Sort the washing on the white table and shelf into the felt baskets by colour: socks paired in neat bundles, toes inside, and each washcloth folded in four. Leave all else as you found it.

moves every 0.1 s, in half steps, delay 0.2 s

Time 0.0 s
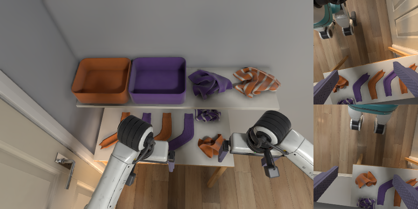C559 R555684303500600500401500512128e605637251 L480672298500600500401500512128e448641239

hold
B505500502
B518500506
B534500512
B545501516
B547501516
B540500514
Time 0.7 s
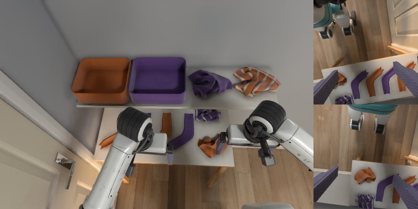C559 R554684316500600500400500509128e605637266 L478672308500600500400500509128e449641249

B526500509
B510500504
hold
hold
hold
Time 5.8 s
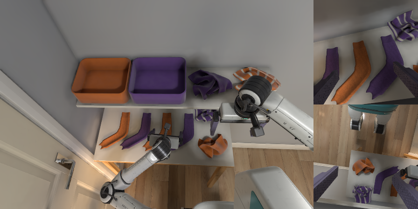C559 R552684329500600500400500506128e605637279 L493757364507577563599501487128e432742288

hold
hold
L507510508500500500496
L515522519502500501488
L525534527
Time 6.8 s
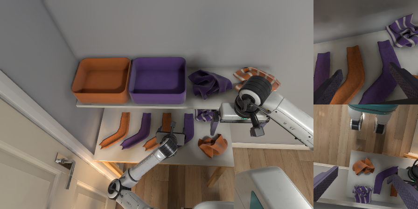C559 R552684329500600500400500506128e605637279 L501767373508576565599500488101e440750292

L535530542500500500500
L536524544497500501492
L538522545
L537520547497502501491
L535520546496502500500
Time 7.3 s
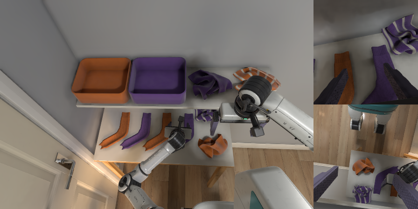C559 R552684329500600500400500506128e605637279 L510775385508576565599500488084e451753300

L536520544496500498493
L534520541497500501500
L529516536497500501496
L523512527
L515508519
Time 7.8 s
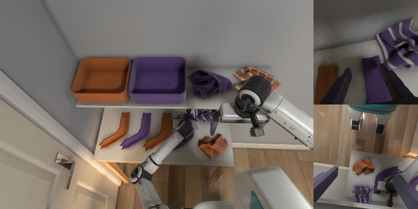C559 R552684329500600500400500506128e605637279 L520781397508578562599500487064e463753308

L508504511
hold
hold
hold
L498514499500500500497e491494500
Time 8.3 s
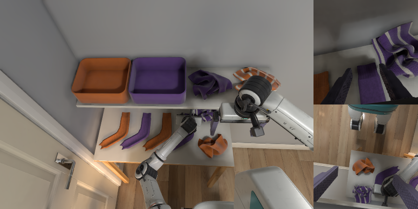C559 R552684329500600500400500506128e605637279 L523783400508579561599500487064e466752310

L500528500e486490502
L499532502
L497528501
L501518498500500500496
L501506498
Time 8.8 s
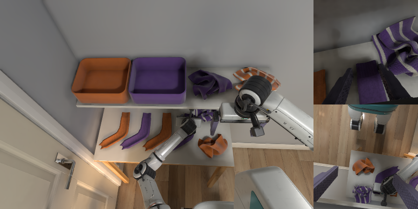C559 R552684329500600500400500506128e605637279 L523789401508579561599500487061e464752309

hold
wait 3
L500504500
L500508500
hold
hold
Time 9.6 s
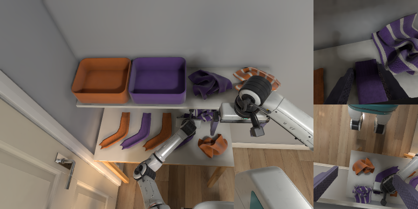C559 R552684328500600500400500506128e605637279 L523790400508578562599500487057e464752309

hold
L500502500
L500500500497500501496
L500500500
hold
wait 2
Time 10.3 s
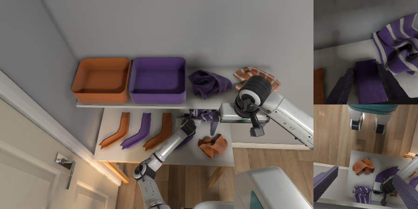C559 R552684329500600500400500506128e605637279 L523790400508579561599500487057e464752309

L500500500500500500496
hold
L499500502500500500496
hold
L500500500500500500496
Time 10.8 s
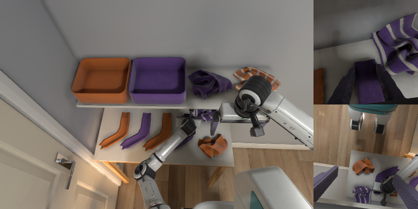C559 R552684329500600500400500506128e605637279 L523790400508579561599500487045e464752309

hold
L500500500500500500496
hold
L500500500500500500496
hold
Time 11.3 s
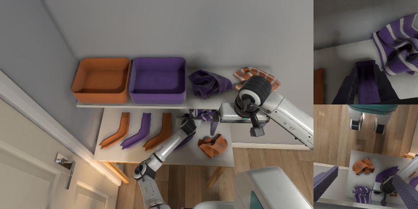C559 R552684329500600500400500506128e605637279 L523790400508579561599500487037e464752309

L500500500500500500496
hold
L500500500500500500496
hold
L500500500500500500496
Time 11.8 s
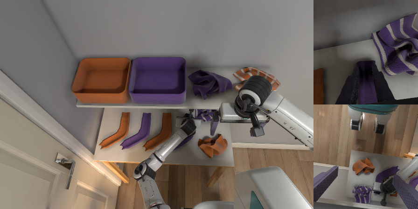C559 R552684329500600500400500506128e605637279 L523790400508579561599500487025e464752309

hold
L500500500500500500496
hold
L500500500500500500496
hold
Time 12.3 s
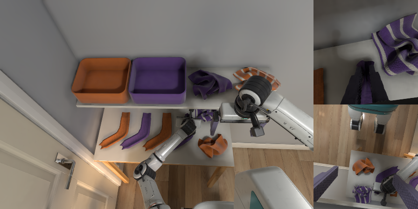C559 R552684329500600500400500506128e605637279 L523790400508579561599500487017e464752309

L500500500500500500497
hold
L500500500500500500497
hold
L500500500500500500497
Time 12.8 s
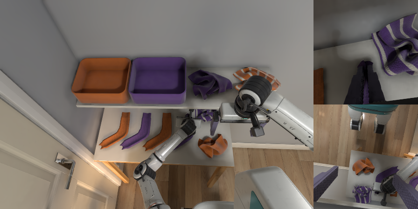C559 R552684329500600500400500506128e605637279 L523790400508579561599500487005e464752309

hold
hold
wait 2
L497490492504500500505
L498476481509500500500
L497464470512500497500
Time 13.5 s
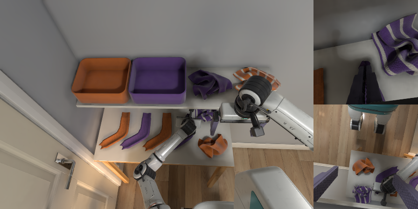C559 R552684329500600500400500506128e605637279 L523789400508579561599500487004e463752308

L495456464514500498500
L494454462514500498500
L494454462512500499505
L494454462509500500500
L495456460504500500500
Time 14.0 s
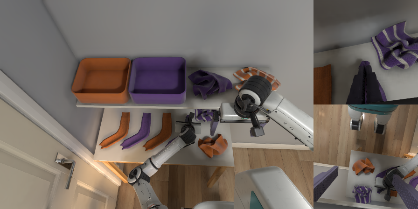C559 R552684329500600500400500506128e605637279 L522778391509570571599500487005e455753303

L493456459504500500500
L493456459504500500500
L495456460503500499500
L494456462503498499500
L490454462
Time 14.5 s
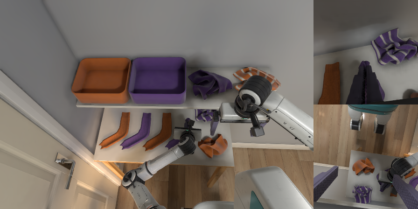C559 R552684329500600500400500506128e605637279 L520766379510566575599500487005e451752301

L486454464500500500500e480470510
L483454467497500501500e470448516
L483454467495500502500e468436520
L483452467493500501500e471432519
L480452468494500499500e474440512
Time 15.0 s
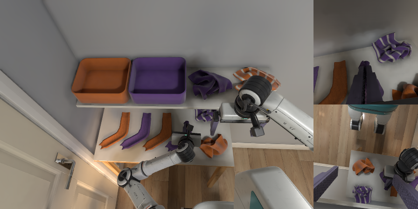C559 R552684329500600500400500506128e605637279 L516753369509566575599500488005e445741304

L480452468494500499500e474442507
L481452471493500501500e477444507
L480450477493500501500e482440505
L478448481493500501500e476436499
L477448482490500502500e477430498
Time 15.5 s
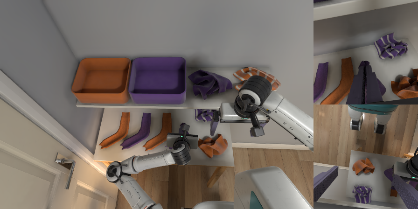C559 R552684329500600500400500506128e605637279 L511739361509570571599500488005e438725306

L479448483490500502500e478432494
L481452484493500501500e481442489
L482458487494500499500e482450487
L486468491494500499500e488462488
L490478493e496478494
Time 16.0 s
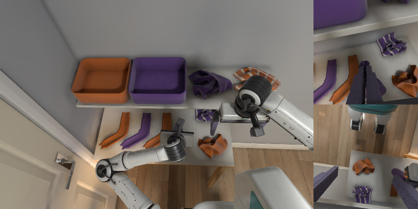C559 R552684329500600500400500506128e605638279 L505725356508575566599500488005e433707304

L495488496e499490497
Le497494496
hold
hold
hold
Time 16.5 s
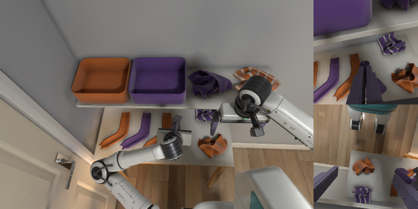C559 R552684329500600500400500506128e605637279 L503721354508576564599500488005e432704303

hold
hold
hold
hold
hold
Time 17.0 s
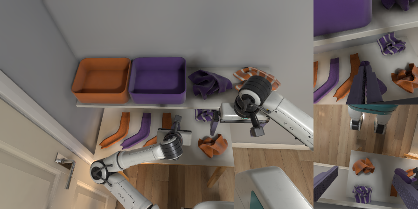C559 R552684329500600500400500506128e605637279 L503721354508576564599500488005e431704303

hold
hold
hold
hold
hold
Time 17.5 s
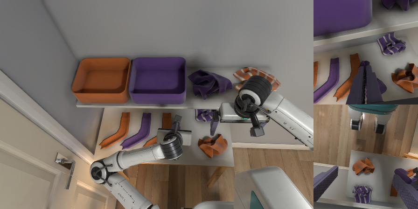C559 R552684329500600500400500506128e605637279 L503721354508576564599500488005e431704303

hold
hold
hold
hold
hold
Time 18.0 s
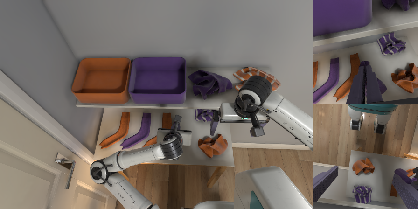C559 R552684329500600500400500506128e605637279 L503721354508576564599500488005e432704303

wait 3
L484500501
L466500501
L449500500
L437500501
L433500501499500502500
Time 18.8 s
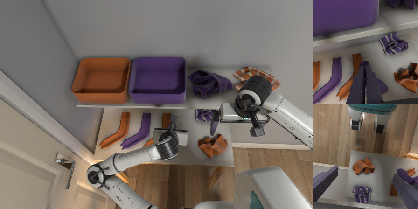C559 R552684329500600500400500506128e605637279 L497721355508576564599500487005e426705296

L433500501
L433500501
L433500501
L433500501
L433502501
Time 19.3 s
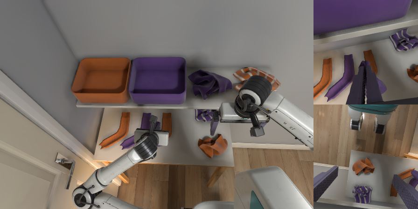C559 R552684329500600500400500506128e605637279 L478721355508577564599500487005e417706277

L435506502
L434508504
L435512502
L435512502
L435514502
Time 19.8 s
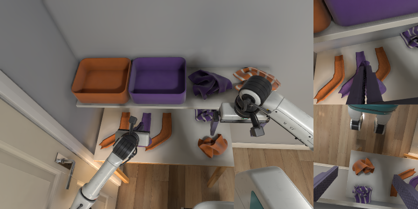C559 R552684329500600500400500506128e605637279 L460723355508577564599500487005e413703259

L437514503
L453526502
L473536500
L484534501e501500480
L489526499e501504489
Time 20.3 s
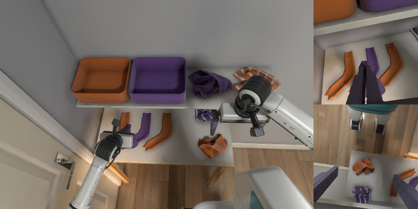C559 R552684329500600500400500506128e605637279 L445729356508577564599500487005e413700247

L496514500e500504496
L500504500e501496498
Le500498500
hold
L500500500
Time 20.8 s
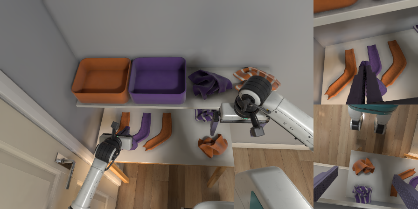C559 R552684329500600500400500506128e605638279 L444733356508577564599500488005e413701245

hold
hold
hold
hold
hold
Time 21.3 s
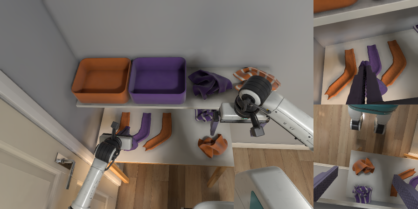C559 R552684329500600500400500506128e605638279 L444733356508577564599500487005e413701245

hold
hold
hold
hold
hold
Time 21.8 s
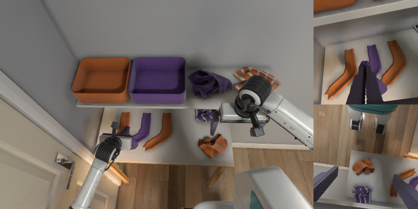C559 R552684329500600500400500506128e605638279 L444733356508577564599500487005e413701245

hold
hold
hold
hold
hold
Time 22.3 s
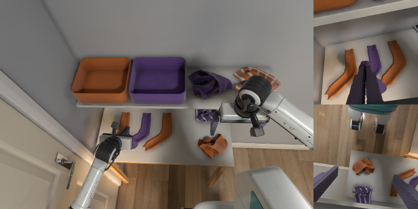C559 R552684329500600500400500506128e605638279 L444733356508577564599500487005e413701245

hold
hold
hold
hold
hold
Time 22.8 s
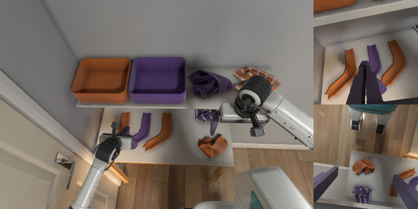C559 R552684329500600500400500506128e605638279 L444733356508577564599500487005e413701245

hold
hold
hold
hold
hold
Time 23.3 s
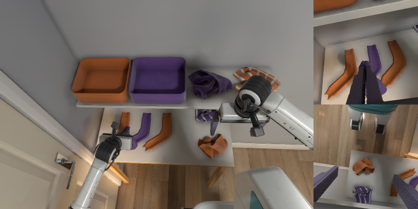C559 R552684329500600500400500506128e605638279 L444733356508577564599500487005e413701245

hold
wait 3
L503510508503500499500
L503522517
L505534527504500500500
L507542532507500499500
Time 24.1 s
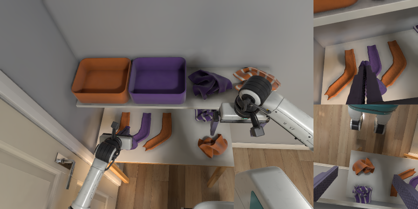C559 R552684329500600500400500506128e605638279 L444734357508576565599500487005e413701246

L508542533507500499500
L510542534507500499500
L513540537507500499500
L515538538509500500500
L515538538509500500500
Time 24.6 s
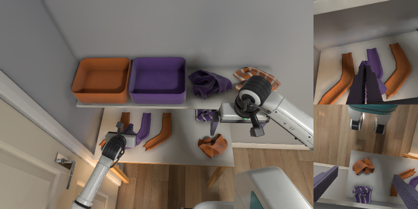C559 R552684329500600500400500506128e605638279 L447746366509572569599500487005e412702251

L516538536508500497500
L516538536507500499500
L516538536506500501500
L517534535505500498500
L513528528505500498500
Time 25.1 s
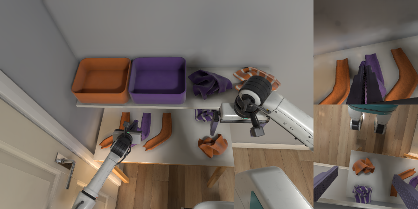C559 R552684329500600500400500506128e605638279 L451756377509567574599500487005e413707260

L510522520
L507514517
L505508509502498501500
hold
L500500500500500500500
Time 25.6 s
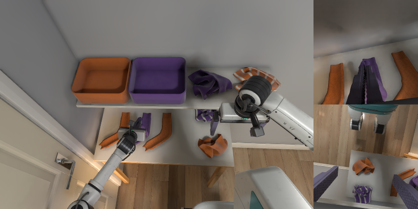C559 R552684329500600500400500506128e605638279 L454763383510565576599500487005e414710266

hold
L500500500
hold
L500502500
L501508507
L505518518497500501500
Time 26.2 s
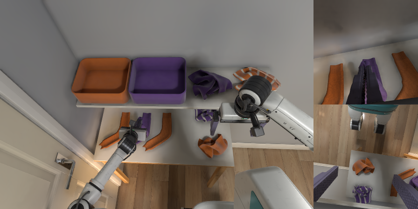C559 R552684329500600500400500506128e605638279 L454763384509564576599500488005e414710266

L507528526496500500500
L509534531496500500500
L509536536495500502500
L509536536493500501500
L508536533493500501500e518516544
